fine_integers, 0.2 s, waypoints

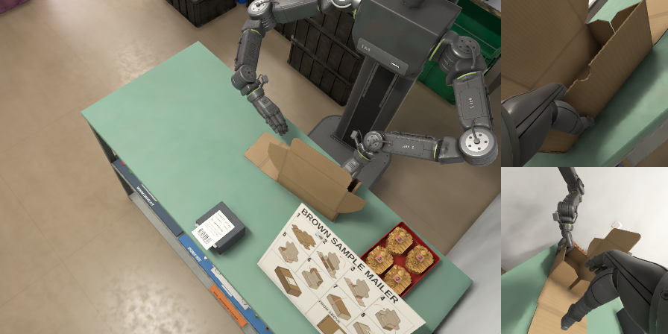R 493 -155 912, 8 46 -88, 15 87 47, 81, tips 13 -11 103, 18 89 104, 4 90 105, -11 90 102, -24 88 86. L 468 125 815, 3 0 -100, -98 21 -3, 0, tips 14 -34 104, 17 -44 105, 4 -41 104, -11 -38 102, -23 -40 91. Base. Camera 1208 255 2084, -39 -28 -88, -64 77 4
49313,-15508,91159,2527,29989,7445,8060,1268,-1063,10285,1751,8893,10425,365,8962,10519,-1056,9009,10203,-2368,8763,8590,46811,12517,81451,-19571,24256,-263,0,1439,-3407,10377,1734,-4362,10470,413,-4121,10441,-1093,-3820,10195,-2320,-3995,9132,0,0,0

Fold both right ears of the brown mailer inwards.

50116,-15198,91301,2549,30012,7410,8060,1317,-1096,10365,1815,8886,10433,285,9016,10506,-1056,9026,10198,-2367,8767,8618,46707,12574,80510,-19642,24247,-176,42,1999,-7486,7381,1583,-2214,9159,420,-2919,9752,-916,-3267,9902,-2331,-3996,9132,15,-18,0
